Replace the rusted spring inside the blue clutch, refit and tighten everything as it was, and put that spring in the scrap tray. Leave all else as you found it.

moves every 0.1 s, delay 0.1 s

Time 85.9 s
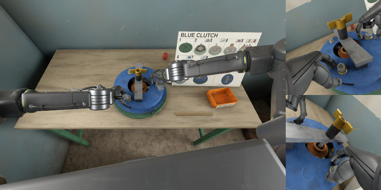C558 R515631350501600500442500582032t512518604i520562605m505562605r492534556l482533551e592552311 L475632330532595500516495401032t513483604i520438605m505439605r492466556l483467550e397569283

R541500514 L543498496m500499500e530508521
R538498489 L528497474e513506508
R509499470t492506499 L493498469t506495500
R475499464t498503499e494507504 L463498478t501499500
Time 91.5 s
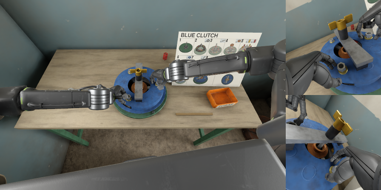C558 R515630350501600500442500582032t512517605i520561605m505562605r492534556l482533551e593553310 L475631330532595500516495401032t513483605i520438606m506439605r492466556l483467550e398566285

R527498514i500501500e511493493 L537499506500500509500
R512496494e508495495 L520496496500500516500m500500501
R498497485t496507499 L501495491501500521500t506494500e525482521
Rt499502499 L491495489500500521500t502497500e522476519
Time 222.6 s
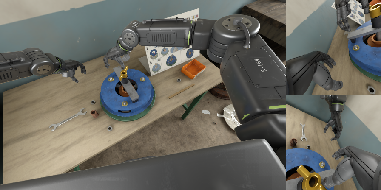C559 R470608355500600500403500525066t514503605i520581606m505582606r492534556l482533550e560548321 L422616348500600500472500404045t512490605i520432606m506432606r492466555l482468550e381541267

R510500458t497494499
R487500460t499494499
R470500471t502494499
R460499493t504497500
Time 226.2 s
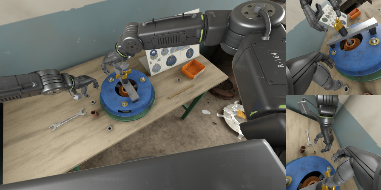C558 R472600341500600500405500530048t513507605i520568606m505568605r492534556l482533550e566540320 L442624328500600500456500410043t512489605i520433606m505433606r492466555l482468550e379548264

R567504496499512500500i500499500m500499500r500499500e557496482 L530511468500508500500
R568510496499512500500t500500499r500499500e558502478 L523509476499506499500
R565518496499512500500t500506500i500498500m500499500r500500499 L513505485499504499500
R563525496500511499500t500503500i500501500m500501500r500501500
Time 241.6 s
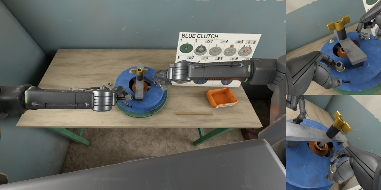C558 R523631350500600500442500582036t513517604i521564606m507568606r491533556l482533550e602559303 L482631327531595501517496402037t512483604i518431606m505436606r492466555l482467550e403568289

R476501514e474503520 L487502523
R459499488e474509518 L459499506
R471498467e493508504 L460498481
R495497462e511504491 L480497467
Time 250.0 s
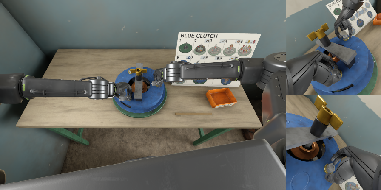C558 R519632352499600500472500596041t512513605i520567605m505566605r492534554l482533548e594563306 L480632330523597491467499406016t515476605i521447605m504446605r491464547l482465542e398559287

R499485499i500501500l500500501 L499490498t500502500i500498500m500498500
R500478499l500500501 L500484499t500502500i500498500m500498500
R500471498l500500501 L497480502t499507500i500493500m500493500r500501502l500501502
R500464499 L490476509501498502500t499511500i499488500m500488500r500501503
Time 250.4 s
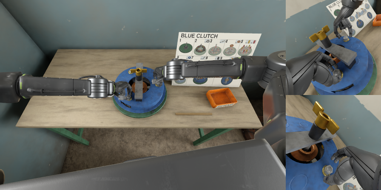C558 R519627352499600501472499596046t513510605i520569605m505569605r492533555l482533549e596560306 L480629330523597491467499406021t515478605i521444606m504443605r491464547l482465543e397556287

R499464499 L480480519501496504500t498510500m501491500r500502506l501502505
R500475499 L470492530502493506500l500500503e500483501
Re500492501 L463505537502491507500r500500503l500500502
R500496499 L459513541502490508500r500500502l500500501
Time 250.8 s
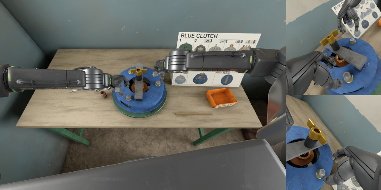C558 R519616352499600501472499596046t513510605i520569605m505569605r492533555l482533550e597556306 L473623337519598493472499404042t513488605i520433606m505433605r491466552l482466547e396550287

L459516542502490509500l500500501
L458518542502490509500r500500502l501500501
L460521540503491508500l501500501
L464529535503492507500
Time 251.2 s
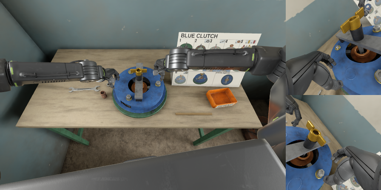C558 R519616352499600500472499596046t513510605i520569605m505569605r492533555l482533550e597555306 L459629352510599496483498401043t513489605i520433606m505433605r491466554l482466548e398551288

L469537530502493507500l500500501
L474539525502494506500e518523511
L479535521502495505500
L484528516502496504500
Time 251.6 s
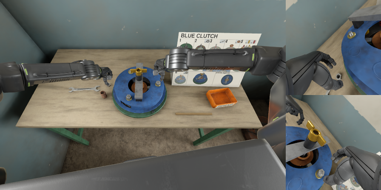C558 R519616352500600500472499596046t513510605i520569605m505569605r492533555l482533550e597555306 L448641362503600499491499400043t513489605i520433605m505433605r491466555l482467549e403558291

L488520511502497503500
L493511505501498502500
hold
hold
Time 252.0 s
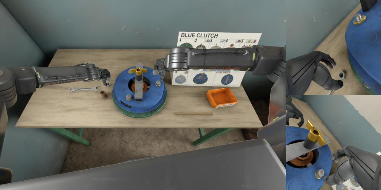C558 R519615352499600500472499596046t513510605i520569605m505569605r492533555l482533550e597555306 L444647366500600500495500400043t513489605i520433605m505433605r491466555l482467549e405561292

hold
L500506499t500495500i500505500m500504500l501501501
L500513498m500505500
L500518498t500495500i500505500m500505500
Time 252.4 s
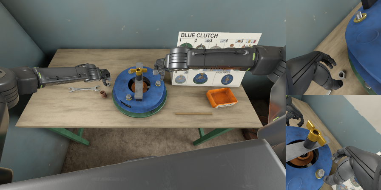C558 R519615352499600500472499596046t513510605i520569605m505569605r492533555l482533550e597555306 L444649366500600500495500400037t513486605i520436606m505436605r491466555l482467550e406563292

L501519498t500495500i500506500m500505500
L501514498i500506500m500505500
L501510498t500496500i500506500m500505500
Lt500495500i500506500m500505500
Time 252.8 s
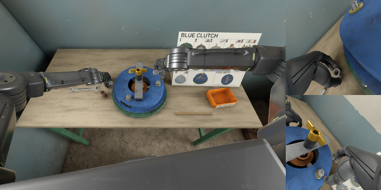C558 R519616352499600500472499596046t513510605i520569605m505569605r492533555l482533550e597555306 L444655366500600500495500400026t513481605i520443606m505442605r491466555l482467550e408567292

Lt500495500i500506500m500505500
Lt500495500i500506500m500505500
Lt500499500i500501500m500505500
Lm500505500
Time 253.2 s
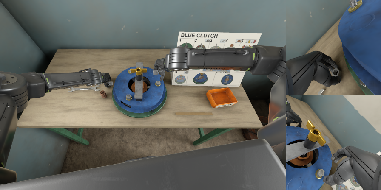C558 R519615352499600500472499596046t513510605i520569605m505569605r492533555l482533550e597555306 L444655366500600500495500400018t513478605i521447606m505448605r491466555l482467550e408567292

Lt500495499i499504499m500501500
L499498499t500489497i499507498m500501498r500500499l500500499
L499495499t501486497i499508498m500503498r500500497l500500498
L500491499t501488497l501500498
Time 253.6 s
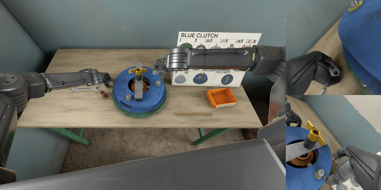C558 R519616352499600500472500596046t513510605i520569605m505569605r492533555l482533550e597555306 L444655366500600500495500400016t512477605i521448606m505449605r491466554l482467549e408567292

L501486499l501500498
L507477500t502489497i498509497m500504498r500500498l501500498e501484505
L514467502r500500498
L523457504t502488497r500500498l500500498
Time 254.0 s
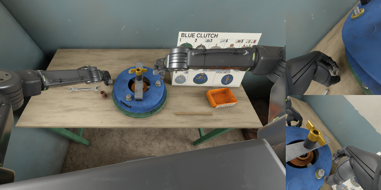C558 R519616352500600500472499596046t513510605i520569605m505569605r492533555l482533550e597555306 L446648367500600500495500400015t512477605i521448606m505449605r491466551l483467547e407562293

L529451505r500500498l500500498
L535450506t503487497r500500498
L539454507r500499498l500499498e519476513
L545463509t503487496r500499498e529480516
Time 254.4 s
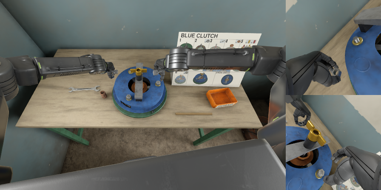C558 R519616352500600500472500596046t513510605i520569605m505569605r492533555l482533550e597555306 L457632369500600500495500400015t512477605i521448606m505449605r492466549l482467544e410554296

L550472510i498509497
L549478510t502486496m500504499r500499499l500499499
L545483508i498510497
L536486506
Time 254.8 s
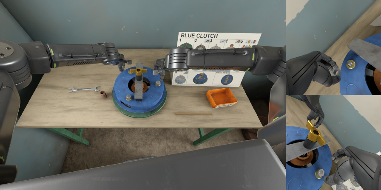C558 R519616352499600500472500596046t513510605i520569605m505569605r492533555l482533550e597555306 L473624373500600500495500400015t512476604i521448606m505449605r492465548l482466543e421550301

L527489504t503486496r500499499l500499500
L516493502m500505498
Lt503485496
hold
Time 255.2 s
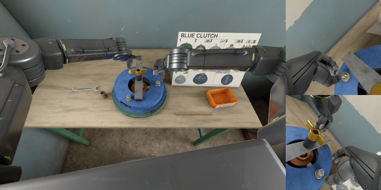C558 R519616352499600500472499596046t513510605i520569605m505569605r492533555l482533550e597555306 L481621374500600500495500400015t513476605i521448606m505450605r492464547l482465543e427550303

hold
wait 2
L499507499
L498515498
L498520498e506510501
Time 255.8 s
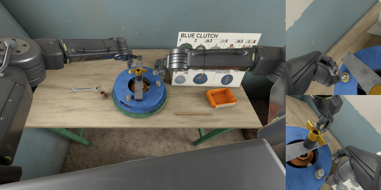C558 R519616352499600500472499596046t513510605i520569605m505569605r492533555l482533550e597555306 L481623374500600500495500400015t513476605i521448606m505450605r492464547l482465543e427552303

R499499499 L498519499
L499516499
L499513498500501500500
L499508498501508500500
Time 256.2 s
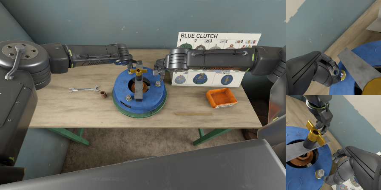C558 R519616352499600500472499596046t513510605i520569605m505569605r492533555l482533550e597555306 L480630374500600500495500400015t513476605i521448606m505450605r492464547l482465543e429555303

L500505498501516500500i497511496
L500502498500522500500
L500499498500524500500
L500497498500520499500
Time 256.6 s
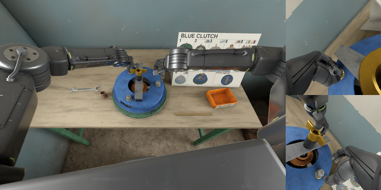C559 R519616352499600500472500596046t513510605i520569605m505569605r492533555l482533550e597555306 L480631374499600500477500403015t513476605i521447606m505449605r492464547l482465543e427555302

L500495498500515499500
hold
L500495497
hold
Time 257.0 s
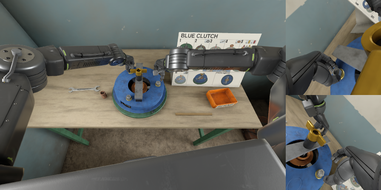C559 R519616351499600500472500596046t513510605i520569605m505569605r492533555l482533550e597555305 L480631374500600500462500408015t514476605i520447606m505449605r492464547l482465543e425555301

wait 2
L501497497t501493498i499506498m500503498
L500498497500499499500t500501500i500501500m500501500
L494498498498494495500i500499500m500499500
L487498498495488490500t500502500i500499500m500498500
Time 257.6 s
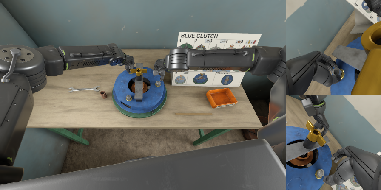C559 R519616351499600500472499596046t513510605i520569605m505569605r492533555l482533550e597555305 L480630374502600500463500407018t513477605i521445607m505448606r492464547l482465543e424556301

L481499499494484487500t500502500i500498500m500498500e486503495
L479501498493482485500t500503500i499499499m500497500
L481502491493482485500t500507500i499495498m500491500r500501503l500502502
L490502483493482485500t500505500i499496498l500501502
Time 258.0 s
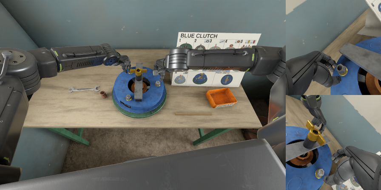C559 R519616352499600500472500596046t513510605i520569605m505569605r492533555l482533550e597555306 L474631374519598494482497402025t513480605i520441606m505444606r492464548l482465543e418557299

L516501482494486489500i499497500r500502506l501501505
L539500489496491492500r500500503l500500503
L540501509498495496500i500502500r500500503
L526502525i502509500r500500502l500500501
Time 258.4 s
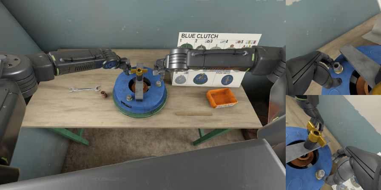C559 R520616352500600500472500596046t513510605i520569605m505569605r492533555l482533550e598555305 L483631371530595492495493400037t513483605i519434606m504434606r492465553l481466547e421559299

R502499498500500500500 L492502525500500500500i501506499m501505499l500500501e518510505
L463500514i500501500r500501502l501501502e492503498
L459498490l501501502
L474496472t495496499
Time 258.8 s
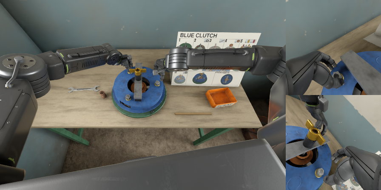C558 R519616352499600500472500596046t513510605i520569605m505569605r492533555l482533550e596555306 L475631377530595492495493400035t515486605i520439605m505438605r492466555l482467549e419560300

L511497470t497496499
L539498482t499499500
L542500507
L528502524i501506499
